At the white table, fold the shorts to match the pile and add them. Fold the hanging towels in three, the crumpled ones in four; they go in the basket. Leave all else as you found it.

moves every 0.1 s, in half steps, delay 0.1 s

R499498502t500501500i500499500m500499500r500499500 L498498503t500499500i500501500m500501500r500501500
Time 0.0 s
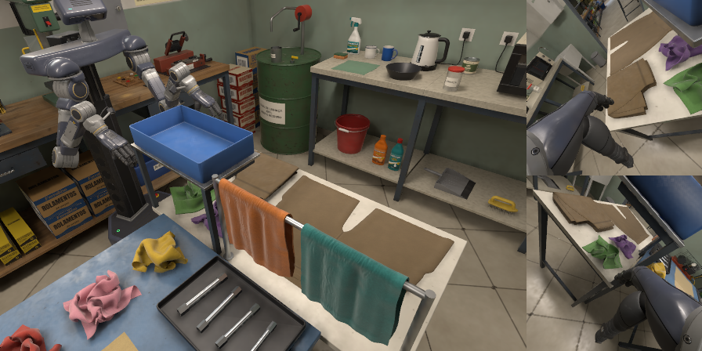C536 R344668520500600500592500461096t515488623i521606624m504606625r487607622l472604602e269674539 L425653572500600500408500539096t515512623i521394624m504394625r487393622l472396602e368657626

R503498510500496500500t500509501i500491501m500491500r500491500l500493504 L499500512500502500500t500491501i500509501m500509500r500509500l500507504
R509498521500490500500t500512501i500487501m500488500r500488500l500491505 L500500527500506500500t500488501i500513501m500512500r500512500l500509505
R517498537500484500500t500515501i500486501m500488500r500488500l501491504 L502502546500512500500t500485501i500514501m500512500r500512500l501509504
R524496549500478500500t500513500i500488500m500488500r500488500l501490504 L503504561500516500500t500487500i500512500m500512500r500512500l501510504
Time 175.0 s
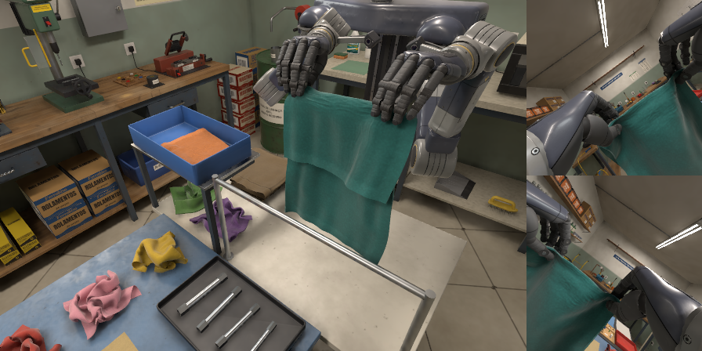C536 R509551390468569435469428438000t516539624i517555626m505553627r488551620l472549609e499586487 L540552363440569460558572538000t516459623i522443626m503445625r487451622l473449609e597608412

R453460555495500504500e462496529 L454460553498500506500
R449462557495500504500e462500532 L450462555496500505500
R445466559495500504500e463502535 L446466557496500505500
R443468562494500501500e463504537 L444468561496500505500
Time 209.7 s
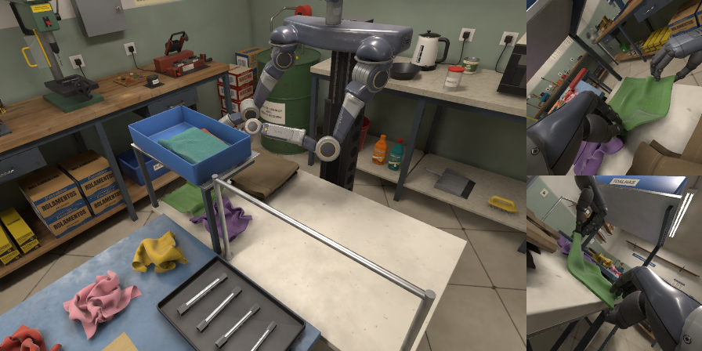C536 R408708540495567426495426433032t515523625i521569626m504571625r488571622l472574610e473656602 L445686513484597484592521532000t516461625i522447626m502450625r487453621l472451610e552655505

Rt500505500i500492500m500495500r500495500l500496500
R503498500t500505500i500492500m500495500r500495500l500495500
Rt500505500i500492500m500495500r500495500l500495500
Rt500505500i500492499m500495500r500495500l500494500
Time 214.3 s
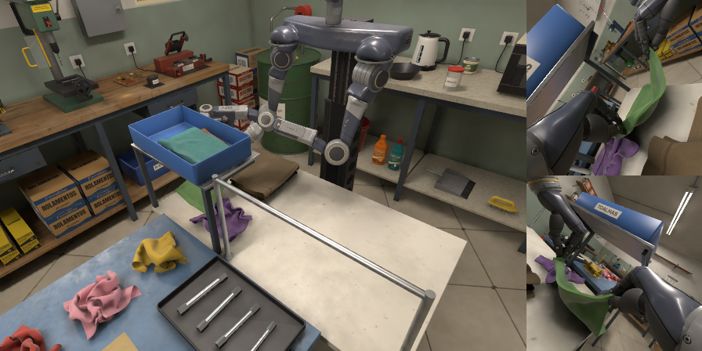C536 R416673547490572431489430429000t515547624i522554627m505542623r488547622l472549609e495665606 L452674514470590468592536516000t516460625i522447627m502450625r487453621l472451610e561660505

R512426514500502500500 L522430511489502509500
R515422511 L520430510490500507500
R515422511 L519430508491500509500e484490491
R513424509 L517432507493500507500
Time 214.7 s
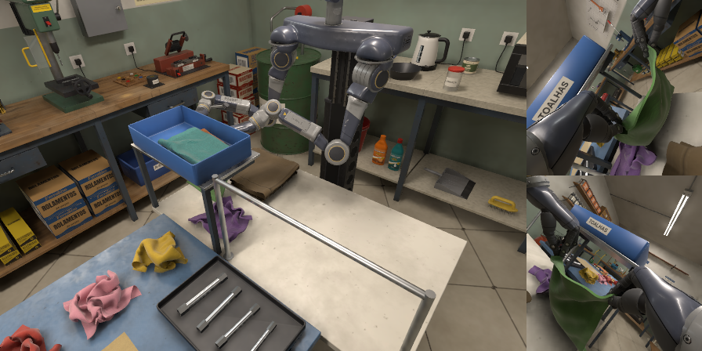C536 R418657550489572431489431429000t515547624i522554627m505542623r488547622l472549609e495665607 L456658516464585461589544511000t516460625i522446627m502450625r487453621l472451610e561660505

R515426506e481492513 L519434501494500505500
R520430500 L524436498495500504500
R531432488 L535436486495500504500
R543434474 L546438474
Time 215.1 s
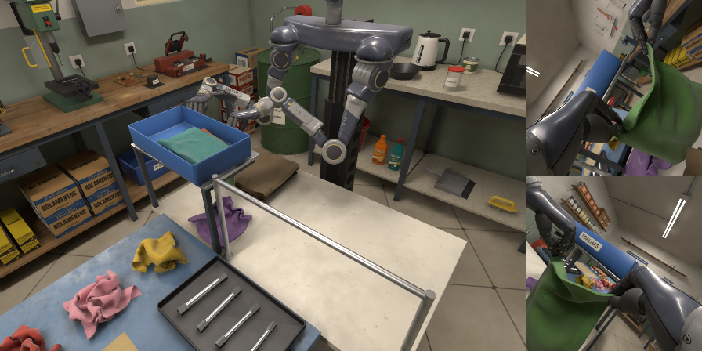C536 R421642551489572431489431429000t515547624i522554627m505542623r488547622l472549609e491664609 L460644516460581458587548509000t516460625i522446627m502450625r487453621l472451610e558658503

R553444464 L553448464498500503500
R559458459 L557460459
R559478459 L557480459
R557492459 L557494459
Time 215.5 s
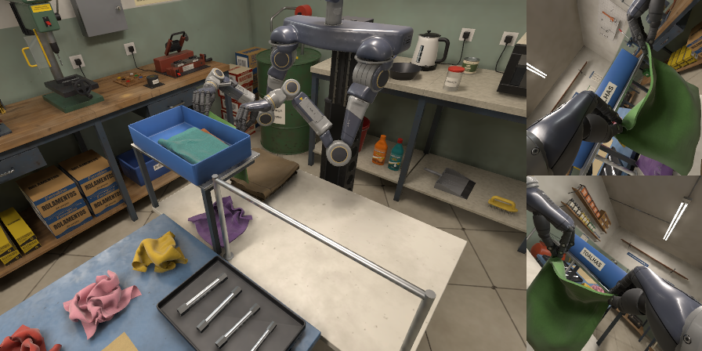C536 R433631543489572432489431429000t515547624i522554627m505542623r488547622l472549609e492664607 L471633508458580456586550508000t516460625i522446627m502450625r487453621l472451610e561659501

R557498459 L557498459
R558498458 L559498456
R560498455 L560500455
R563500454 L561500453
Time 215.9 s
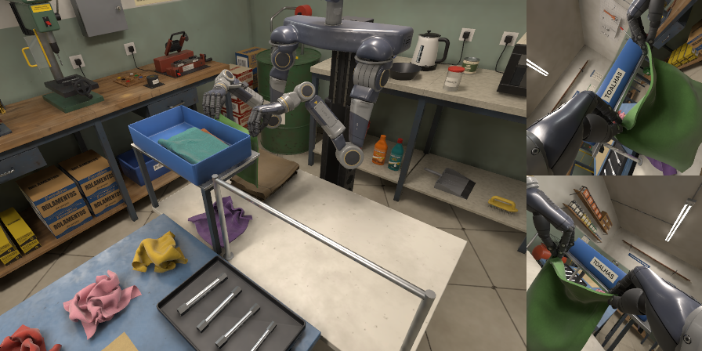C536 R444631533489572431489431429000t515547624i522554627m505542623r488547622l472549609e499667605 L483633499458580456587550508000t516460625i522446627m502450625r487453621l472451610e572663503

R564500453 L564498453
R564498453 L564498453
R564498453 L562500451
R564498453 L562500451
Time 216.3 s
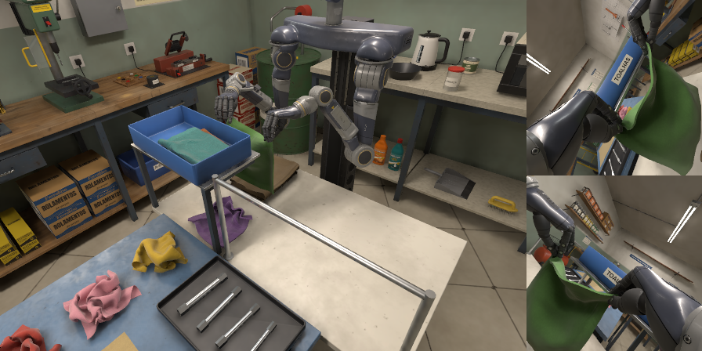C536 R458631522489572432489431429000t515547624i522554627m505542623r488547622l472549609e508668603 L496633488458580457586550508000t516460625i522446627m502450625r487453621l472451610e584667511

R565498451 L564500453
R564498453 L564500453
R563500454 L564500453
R564500455 L563500454
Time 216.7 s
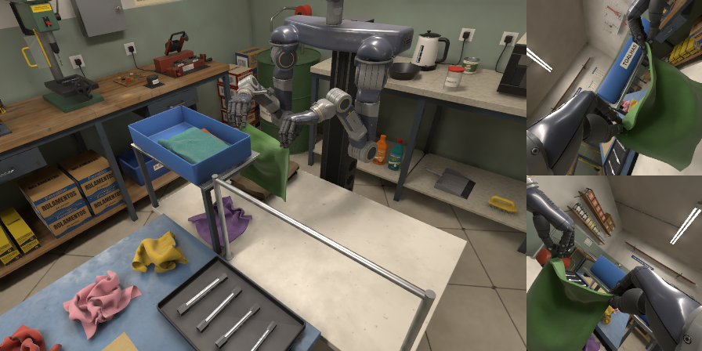C536 R472631511489572432489431429000t515547624i522554627m505542623r488547622l472549609e513668603 L510633477458580456586550508000t516460625i522446627m502450625r487453621l472451610e590668521

R563500457 L562500456
R562500459 L562502459
R562504459 L563506461
R563508461 L563508461
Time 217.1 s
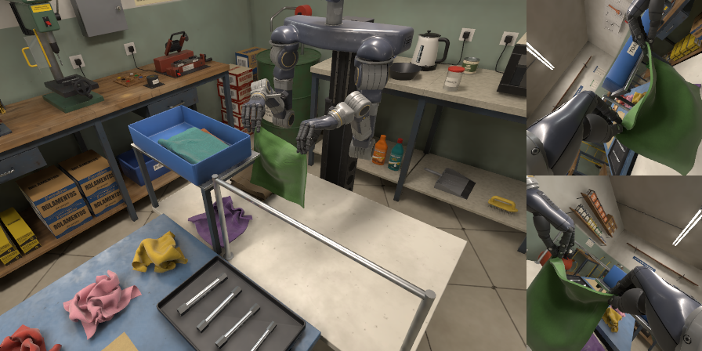C536 R485631501489572432489431429000t515547624i522554627m505542623r488547622l472549609e514668603 L524634467458580456586550508000t516460625i522446627m502450625r487453621l472451610e591668524

R563512464 L563512461
R565514465 L564516463
R566518464 L565518465
R565520465 L563518467
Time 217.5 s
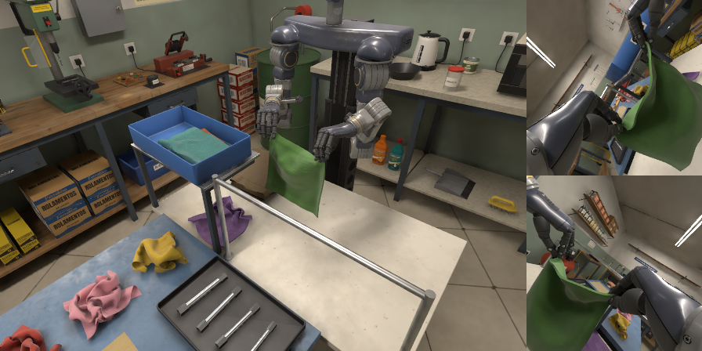C536 R499634493489572432489431429000t515547624i522554627m505542623r488547622l472549609e513668603 L537637458458580456586550508000t516460625i522446627m502450625r487453621l472451610e590668525

R561518470 L561518467
R554516473 L556518471
R544514477e477498484 L545514478
R532510486e481498486 L532510486
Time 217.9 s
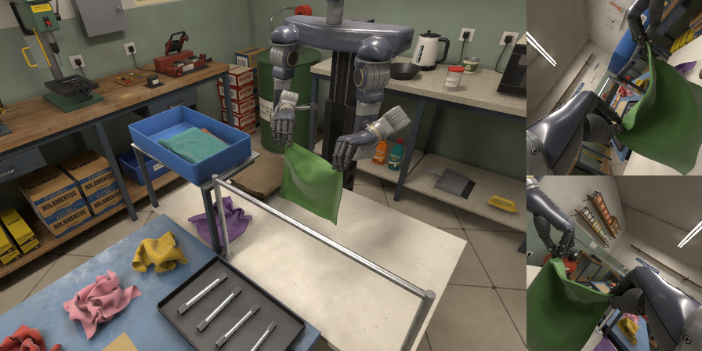C536 R512638485489572432489431429000t515547624i522554627m505542623r488547622l472549609e509668600 L550641451458580456586550508000t516460625i522446627m502450625r487453621l472451610e590668523

R516504495 L516504495
L504500501
hold
hold
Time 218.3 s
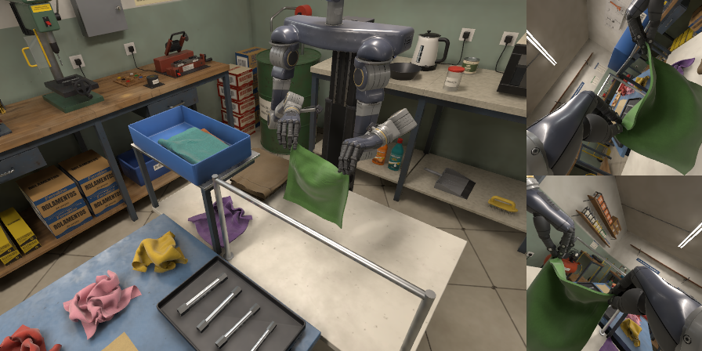C536 R515639484489572432489431429000t515547624i522554627m505542623r488547622l472549609e506668598 L553642449459580456587549508000t516460625i522446627m502450625r487453621l472451610e590668522

hold
R500500503
R498502503 L498498503
R496502505
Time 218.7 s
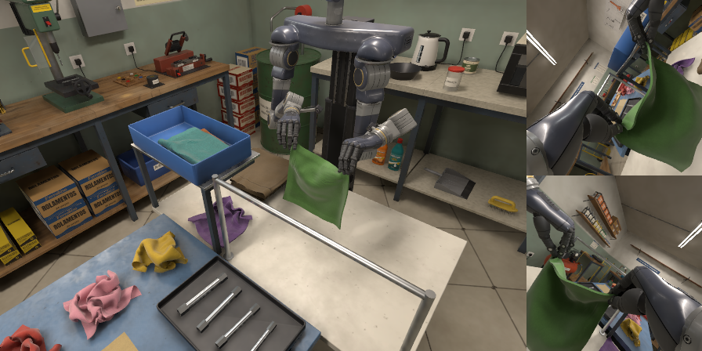C536 R515639484489572432489431429000t515547624i522554627m505542623r488547622l472549609e506668598 L553642449459580456587549508000t516460625i522446627m502450625r487453621l472451610e590668522

L499500504
hold
L500498503
hold
hold
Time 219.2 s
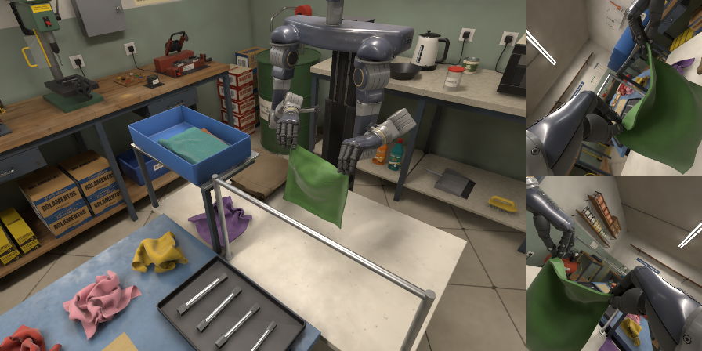C536 R515640484489572432489431429000t515547624i522554627m505542623r488547622l472549609e507668599 L553642450459580456587549508000t516460625i522446627m502450625r487453621l472451610e590668522

hold
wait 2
R504508505 L504510505
R504520508503500500500 L505522506501500498500
R506532509506500499500 L507530507504500495500
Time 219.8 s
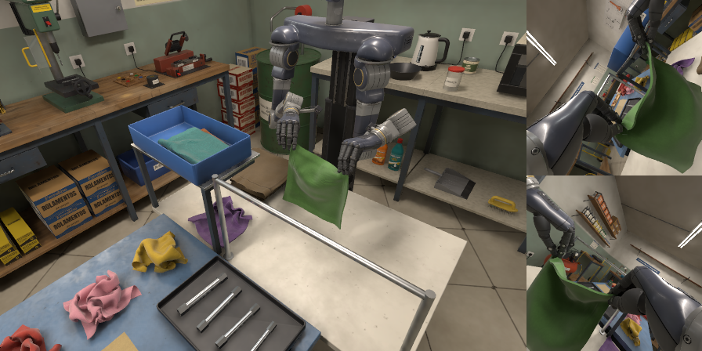C536 R515640484489572432489431429000t515547624i522554627m505542623r488547622l472549609e508668599 L553643450459580457587549508000t516460625i522446627m502450625r487453621l472451610e590668523

R504538508508500499500 L505536506506500495500
R499540504508500499500 L503540502506500495500
R494536498508500499500 L497536498507500493500
R486532485508500499500 L485530484507500493500
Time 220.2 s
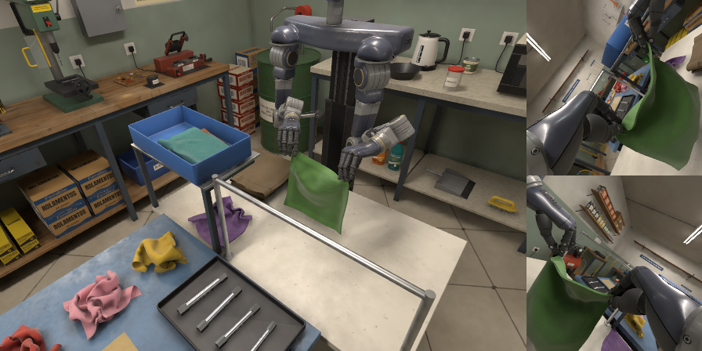C536 R515649485490576436488435425000t515547624i522554627m505542623r488547622l472549609e513668604 L554651450461583460588546510000t516460625i522446627m502450625r487453621l472451610e589668528

R476526472508500499500 L474526471507500493500
R470524466510500500500 L469526468507500493500
R470524466511500498500 L469524468506500495500
R472524470508500499500 L472524470505498494500
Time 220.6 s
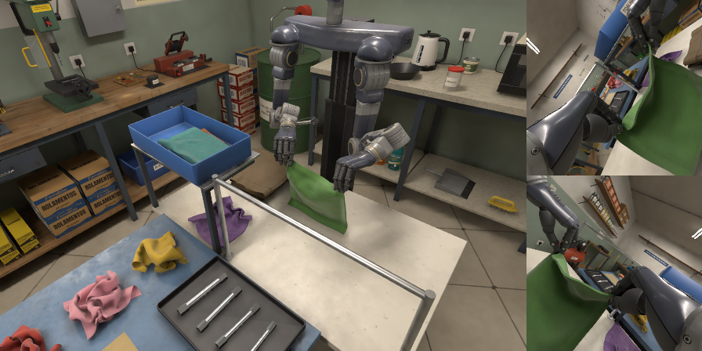C536 R511655480491580441488441421000t515547624i522554627m505542623r488547622l472549609e506668599 L549658445466587465591540513000t516460625i522446627m502451625r487453621l472451610e590668524

R474522471508500499500 L474524471505498494500e512498474
R474524471508500499500 L473524473506500495500
R474524471508500499500 L474524471506500495500
R473526473507500500500e466486475 L473526473505500496500
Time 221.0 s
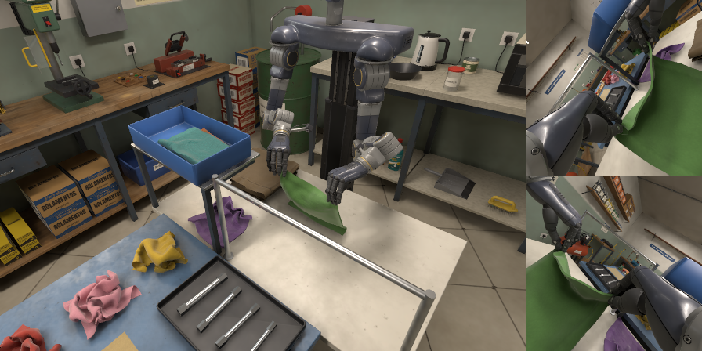C536 R504661473492584447487446417000t515548624i522554627m505542623r488547622l472549609e498666592 L543664438470590469592535515000t516460625i522446627m502451625r487453621l472451610e592668517

R473528473506500499500 L476528472504500495500
R474530474506500499500 L474528474505500494500
R479530475506500499500 L476528475506500495500
R478532476506500499500 L478530476505500496500
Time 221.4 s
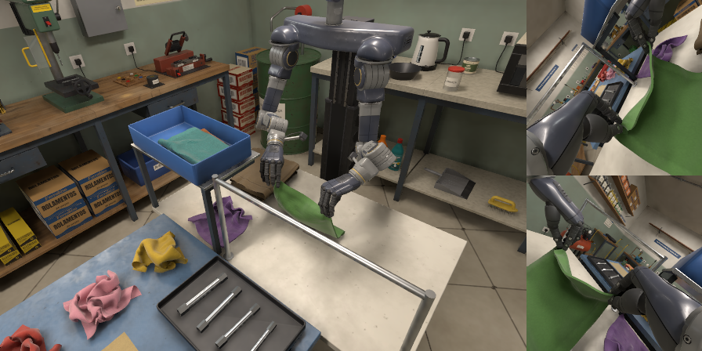C536 R498668467493587452487451414000t515548624i522554627m505542623r488547622l472549609e492663587 L537670432474593473594531516000t516460625i522446627m502451625r487453621l472451610e592667511

R478532476506500499500 L478532476504500495500
R481532479 L478532479504500495500
R483528483503500500500 L481530482505500496500
R487524488 L487524488502498497500
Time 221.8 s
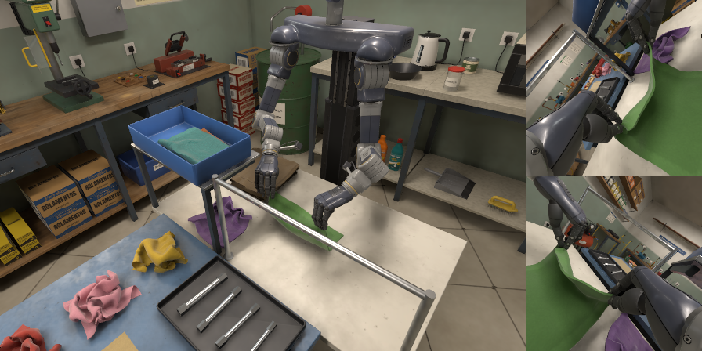C536 R494675461493589455487455412000t515548624i522554627m505542623r488547622l472549609e489661582 L532678426478595477595527517000t516460625i522446627m502451625r487453621l472451610e592666506

R489516492502502501500 L491516491502498497500
R495508496 L495506496501500498500
R499502502500500500500
L500498503
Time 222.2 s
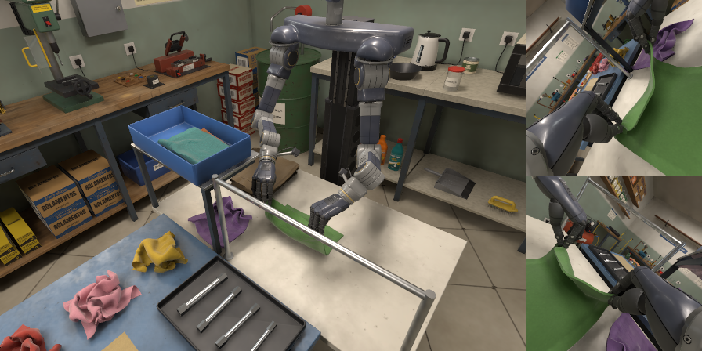C536 R491679459493590457486456411000t515548624i522554627m505542623r488547622l472549609e488660580 L530682424480596479595524518000t516460625i522446627m502451625r487453621l472451610e591665503

hold
R500498503
hold
R502498504 L502498504
R506500509 L505498506
R511502515497500500500 L509498511501500498500
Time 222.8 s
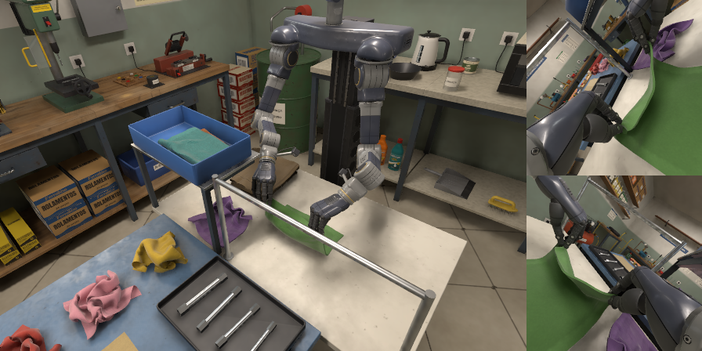C536 R491680459493590457486456411000t515548624i522554627m505542623r488547622l472549609e488660581 L530682424480596479595524518000t516460625i522446627m502451625r487453621l472451610e591665503

R516504522494500501500 L515500516502502497500
R520506527492500501500 L520504520502502497500
R520508530490500500500 L522506521502502497500
R520510530489500502500 L521506522502502497500
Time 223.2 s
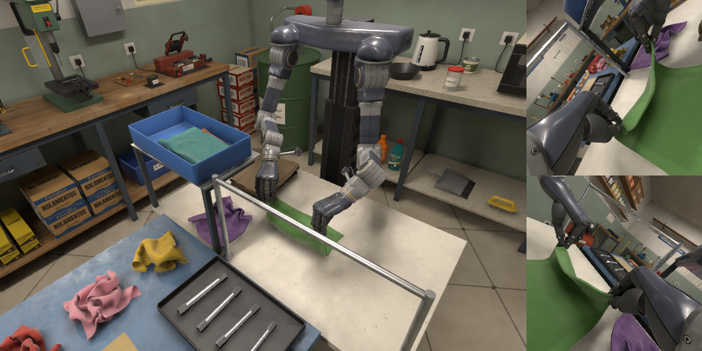C536 R495681463493588453486453413000t515548624i522554627m505542623r488547622l472549609e492663586 L533683426481596481596523517000t516460625i522446627m502451625r487453621l472451610e592666506

R522514528490500503500 L521510522502502497500
R522518528492500501500 L519512521502502497500
R522520528490498500500 L519516521501504498500
R520522527489498502500 L521518522501504498500
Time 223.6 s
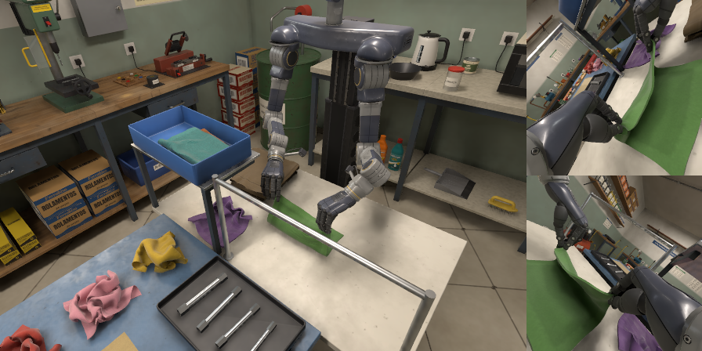C536 R499684468492584447487446417000t515548624i522554627m505542623r488547622l472549609e501667594 L538685431483597483597520516000t516460625i522446627m502451625r487453621l472451610e592666510

R518522526489498502500 L519518521501502498500
R518524526492498501500 L518520520502502497500
R518524526492500501500 L518520520
R518526523492500501500 L517522517501502498500
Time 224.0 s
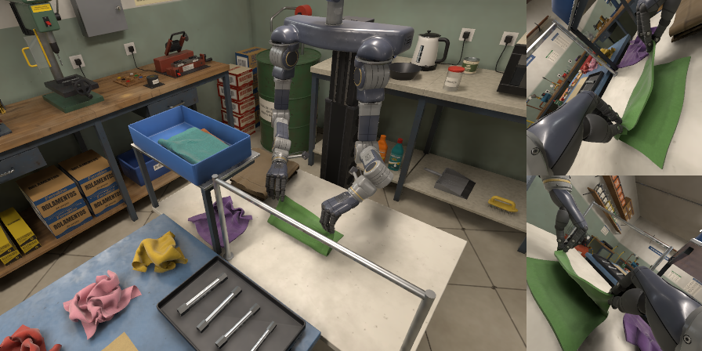C536 R504689473492580441489440421000t515548624i522554627m505542623r488547622l472549609e511668602 L542690435484597484597519514000t516460625i522446627m502451625r487453621l472451610e592667514

R516526522492498501500 L517522517501502498500
R515526521492498501500 L514524518502502497500
R515528521493498500500 L513524517
R515528521493498500500 L513524517501500498500
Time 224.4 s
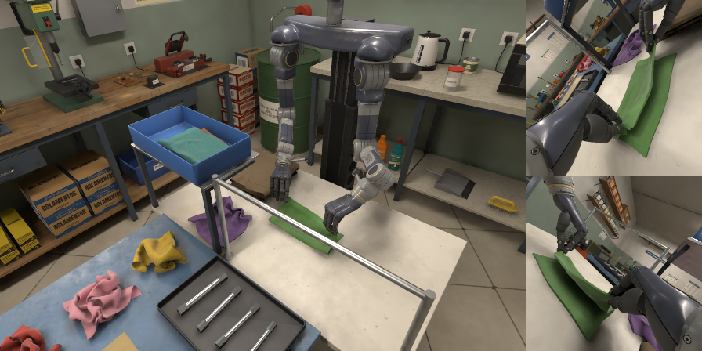C536 R507694478491576436490435425000t515547624i522554627m505542623r488547622l472549609e519668608 L546695439485598485598517513000t516460625i522446627m502451625r487453621l472451610e591668519

R513528519493498500500 L512522514501500498500
R513526517494500501500 L511522513
R509520511 L507518510501500498500
R506514509497500500500 L505512506
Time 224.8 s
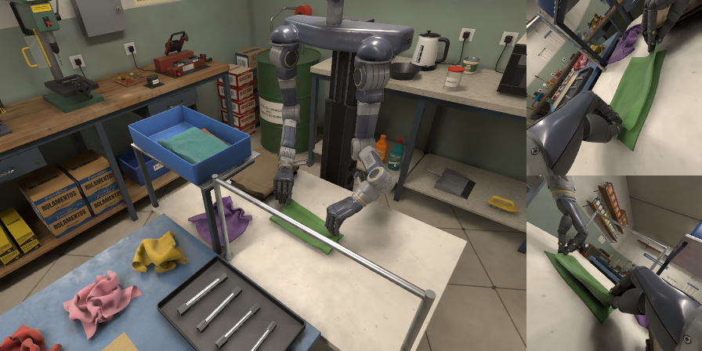C536 R510701481492573432491432428000t515547624i522554627m505542623r488547622l472549609e525667610 L548700441486598486598516513000t516460625i522446627m502451625r487453621l472451610e591668522

hold
L500500503
hold
hold
hold
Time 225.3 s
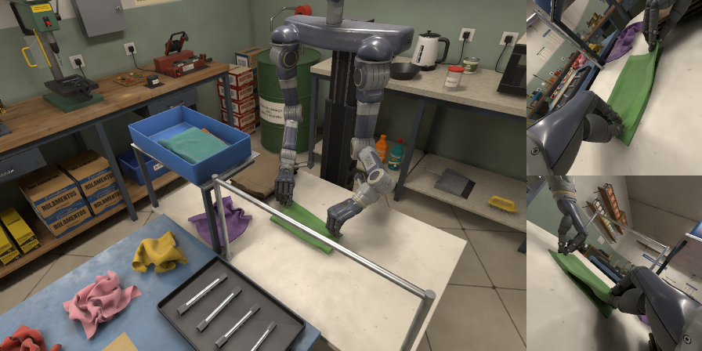C536 R511702482491572431491431428000t515547624i522554627m505542623r488547622l472549609e527667611 L549702442486598487598516513000t516460625i522446627m502451624r487453621l472451610e591668523

R500498503
R500496503t504531483i496477490m500498498r500503500l500503500 L500496503501502498500t503464481i497522490m503506496r500498501l500498500
R500496503503500500500t502509494i498492495m499509501r499510501l499510501 Lt501484493i499505497m502497499r500491501l499494500
R499496504t500487500i499506498m499522505r500514500l499515500 L499496502501500498500t499505498i499493498m501488500r499485500l499487500
R499496504503500500500t500482501i499512500m499518504r501510500l500511500 Lt498511500i499488500m500487501r500487500l500486500
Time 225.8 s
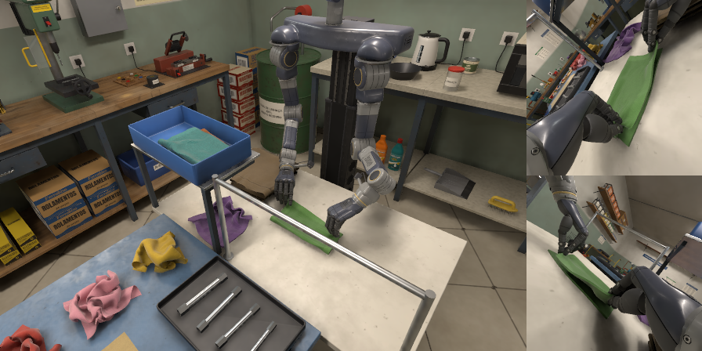C536 R511702482492573432491431428000t515547624i523554627m505543622r487550622l472552610e527667611 L549702442487598488598515513000t517460625i522446627m504449625r487450622l472448610e591668523

R500496503t500478502i498510499m500514503r501508499l501505499 L500496500501500498500t498513500i499490499m501488501r501491500
R500494503m500508500r500506500l501505499 L502496501i500494500m501494501r501496500l501494499
R501494506503500500500t500496500i499500499 L500494503501500498500t500503500i500500499m500499500
R503494512t500501500l500503500 L503490502t500499500i500501500l500499500
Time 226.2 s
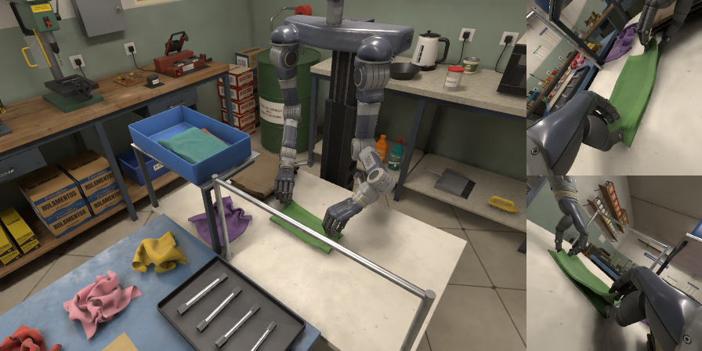C536 R511701483492574433491432427021t515528624i521566625m504561625r488563622l472564609e526667611 L549701442488599489598514513022t515471624i521434625m504435625r488436622l472434609e591668522

R502490521503500500500i500498500m500502501 L504486501
R503490527503500500500t500502500i500498500 L506484502t500499500
R503490527503500500500 L505482504
R501490526503500500500m500501500 L506482502
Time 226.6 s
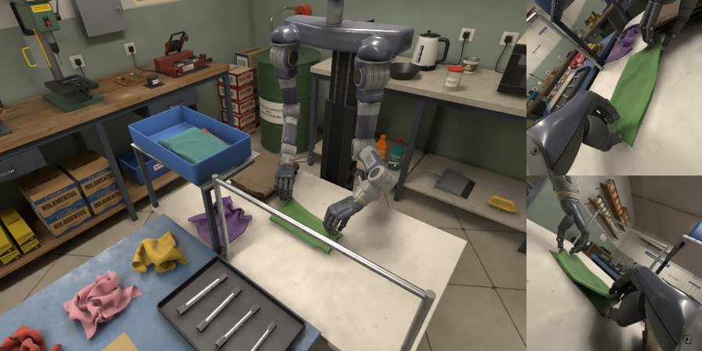C536 R512700486492575435491434425021t515529624i521565625m504565626r488565622l472567609e525666615 L550699442488599489598513513020t515471624i521435625m504435625r488435622l472433609e591668521

R502490524 L504484501
R501494516502500501500 L502490501
Ri500499500
hold
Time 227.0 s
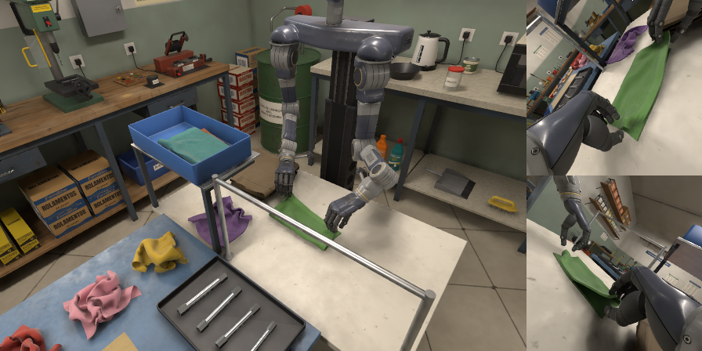C536 R512698491492576436491436424020t515529624i521564625m504565625r488565622l472567609e524665620 L551696442488599489598513513021t515471624i521435625m504435625r488435622l472433609e591668520

hold
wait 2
R498496503503498500500t500492500i500508500m500509500r500508500l500508500 L503494500t500509500i500492500m500491500r500491500l500491500
R498490503506494499500t500483500i500519500m499519499r500511500l500517500 L504488498500498500500t500515500i500485500m500485500r500485500l500486500
R502482497506492499500t500476500i500530498m500529498r500518500l500520500 L504486498i500487500r500488500
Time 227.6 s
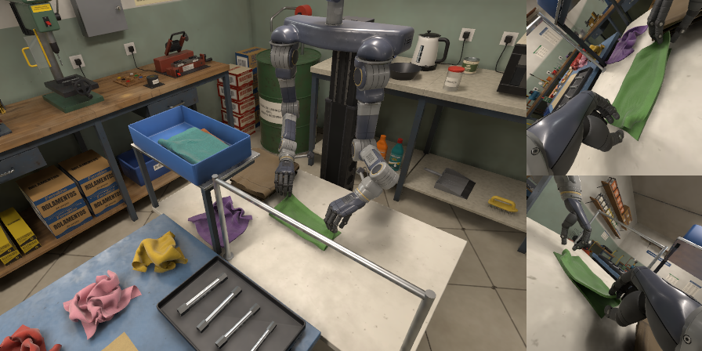C536 R512698491492577437491436423024t515528625i521566626m504567625r488567622l472569609e523665620 L551696442488599489598513513024t515473624i521433625m504433625r488433622l472431609e591668520

R502480494507492500500i500526498m500525498r500515500l501515499 L505486496r500493500l500493500
R503478492510492500500i500509500m500509500r500514500 L506484495
R505478494510490500500t500496500i500498501m500498501 L508482496499498502500
R503478492512488501500m500494501 L509480494
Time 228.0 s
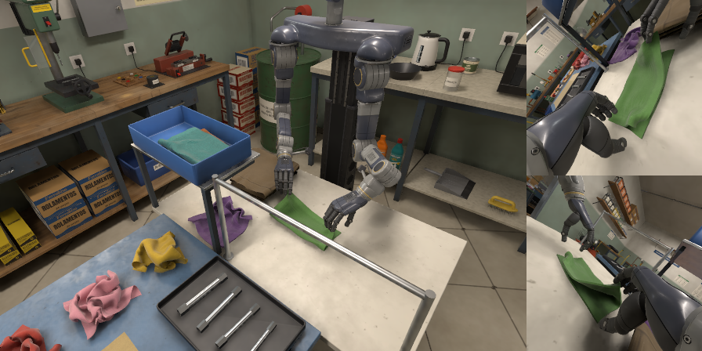C536 R512694490497581441496441419076t515505625i521596624m504596624r488587622l473590609e512666618 L552693441488599489598513514050t515485624i521421625m504421625r488421622l472418610e592668518

R504472488516484499500i500497500 L511474491499496502500
R508466481520480500500 L514468488499496502500
R511468478519476501500 L518466486499496502500
R509474477518474503500 L519466484499496502500
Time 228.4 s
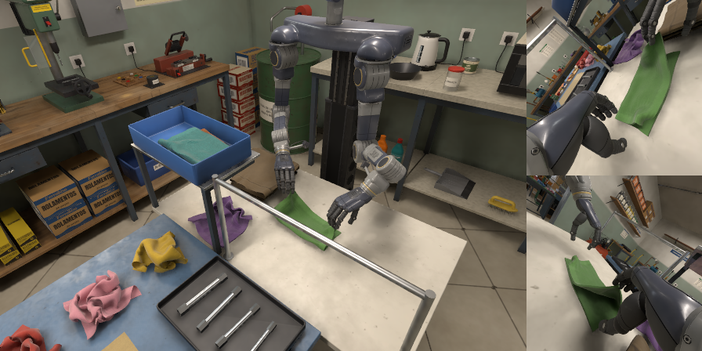C536 R513689487503587451505451413072t515503625i521590625m504590625r488591622l473590609e512667611 L554687438487598488598514516050t515486624i521421625m504420625r488420622l472418610e592668516

R510482475519474504500 L518468486500496503500
R512486474518476506500 L517470487499496502500
R510492473517476507500 L518472488499496502500e514496481
R511498471517476507500 L519472487499496502500
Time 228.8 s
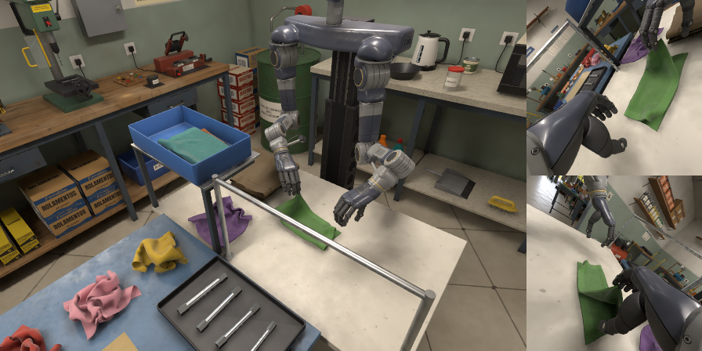C536 R516685481509593465524464410072t515503625i521590625m504590625r488591622l473590609e522668593 L558681435486598487597516519050t515486624i521421625m504420625r488420622l472418610e593667511

R516502467515476506500 L521472485499494502500
R518504461515474506500 L519474487499494502500
R519506460516474509500 L519474487499496502500
R522508456513474509500 L519476487499496502500
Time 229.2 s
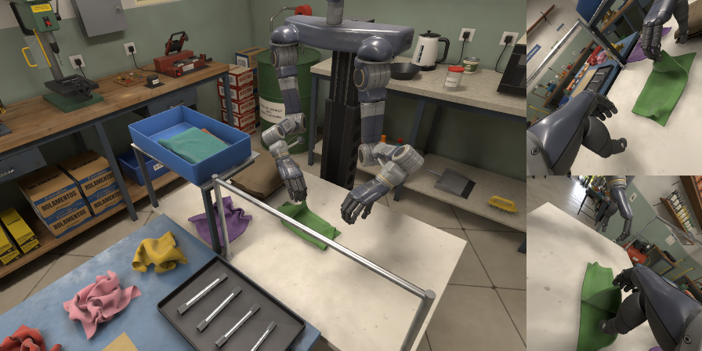C536 R519686474510597479542477412072t515503625i521590625m504590625r488591622l473590609e527663575 L562675431486598486596517523050t515486624i521421625m504420625r488420622l472418610e596666507

R524514453513474509500 L521478488500494503500
R522516452513474509500 L523478489500494503500
R522518452511476508500 L523480489499494502500
R522520456510478507500 L520484490499496502500
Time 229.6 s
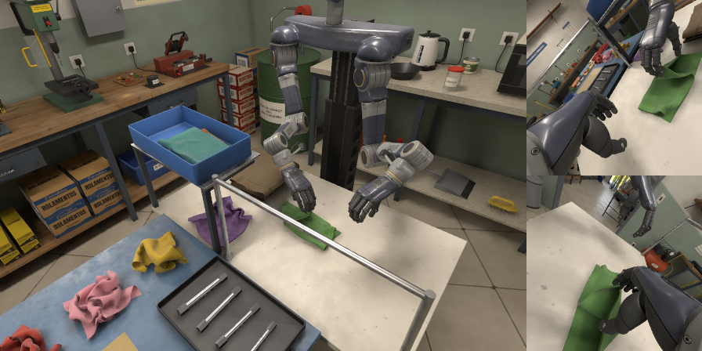C536 R524689464506599492561490421072t515503625i521591625m504590625r488591622l473590609e526654558 L567670428484598485594519527050t515486624i521421625m504420625r488420622l472418610e597664503

R519518467507482507500 L516486492499496502500
R515514476504486505500 L511490495
R507508490 L504494501
hold
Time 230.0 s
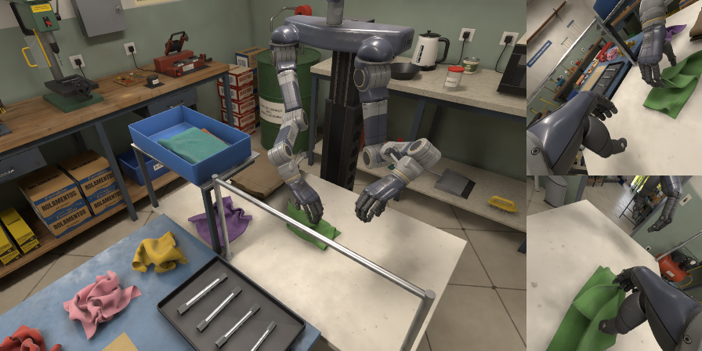C536 R528693455502600499572498430072t515503625i521591625m504590625r488591622l473590609e523645547 L570667425484597484593520529050t515486624i521421625m504420625r488420622l472418610e598664501

L500496503
R500498503
hold
hold
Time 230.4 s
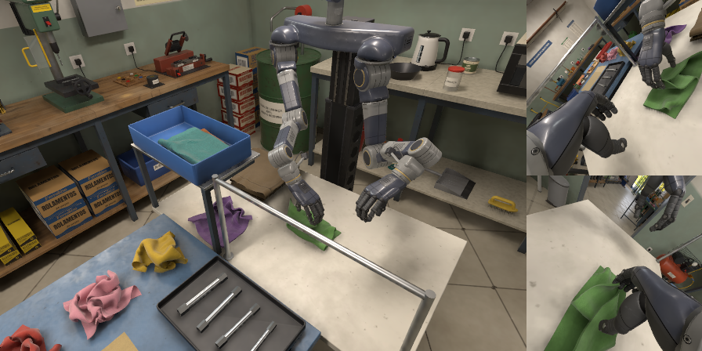C536 R528693455502600498572498431072t515503625i521591625m504590625r488591622l473590609e523645546 L570667425484597484593520529050t515486624i521421625m504420625r488420622l472418610e598664501

hold
R500498503
R501496506500502500500
R498494513500506500500
R495490521498512499500
R493484530497518498500
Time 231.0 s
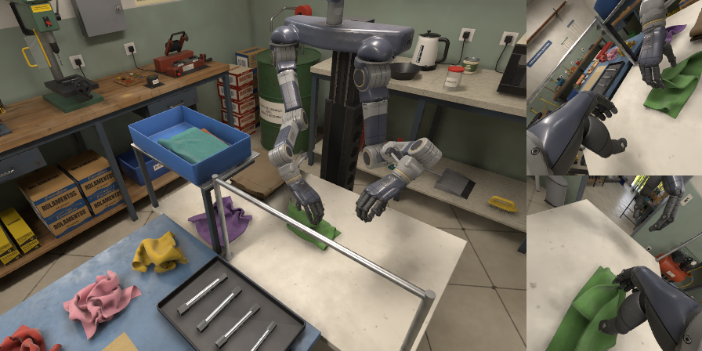C536 R528693456502600498570498429072t515503625i521591625m504590625r488591622l473590609e523646548 L570667425484597484593520529050t515486624i521421625m504420625r488420622l472418610e598664501

R493482537497522498500
R491484540497526498500
R489488542497528498500
R491492540497528498500
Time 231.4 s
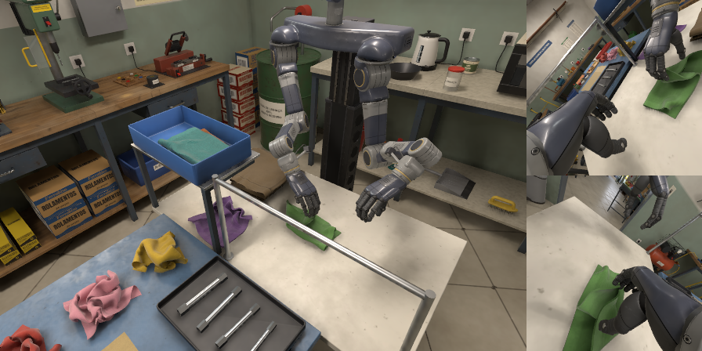C536 R526690463503600495558495419072t515503625i521590625m504590625r488591622l473590609e527654557 L570667425484597484593520529050t515486624i521421625m504420625r488420622l472418610e598664501

R491496540497528498500
R491500540497528498500
R491502540497530498500
R489504539497530498500
